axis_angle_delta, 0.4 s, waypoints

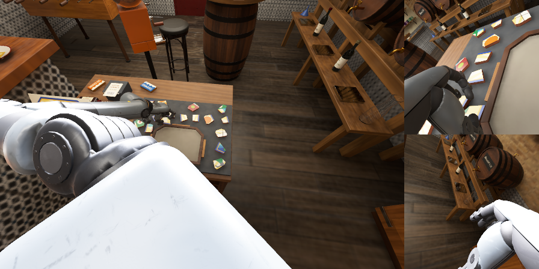R 560 -232 1346, 0 0 -100, 100 0 0, 96, tips 17 -13 122, 29 106 123, 6 107 125, -18 107 121. L 295 549 874, 3 0 -100, -100 3 -3, 14, tips 18 -25 107, 26 -66 107, 6 -44 64, -13 -42 57. Base. Head 47 57. Camera 97 51 1513, 37 40 -84, 73 -68 0

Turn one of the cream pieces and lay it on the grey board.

right position: 0.0 0.0 0.0
left position: -1.4 -0.9 0.0; rotation: 0.00 0.04 -1.00 10.6; gripper: 1.7; thumb: -0.1 0.2 0.1; index: 0.0 -0.3 0.2; middle: 0.0 0.0 1.1; ring: 0.0 0.2 1.0
base: 0.0 0.0 0.0
head: -0.1 0.0
